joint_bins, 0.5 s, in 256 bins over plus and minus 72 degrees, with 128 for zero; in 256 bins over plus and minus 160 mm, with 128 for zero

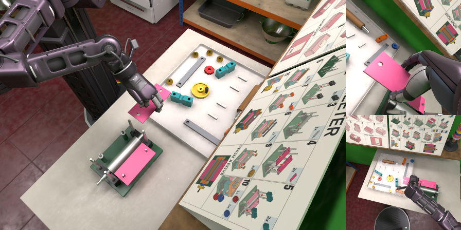R joints 90 105 -97 137 50 -70 71, 344 -394 193, 0 0 -100, 86 -51 0, 55, tips 12 5 105, 20 73 106, 6 73 105, -9 35 47, -18 35 42. Torso joints 667. Base. Camera 489 -757 802, -10 47 -88, 99 13 -4

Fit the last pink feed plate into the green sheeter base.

125 168 123 120 141 157 85 128 128 128 128 128 128 128 128 128 128 128 128 128 128 128 128 129 128 128 128
